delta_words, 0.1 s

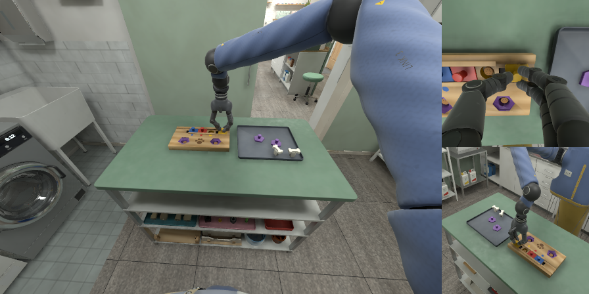R 6 497 717, 3 100 -1, 99 -3 -11, 6, tips 0 -15 176, 15 14 178, -15 13 177. Base. Camera 556, 0 67 74, 100 0 0

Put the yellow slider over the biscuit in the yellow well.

R left 27 away 1 close 6t500506498i500492497m500497499 B500500500
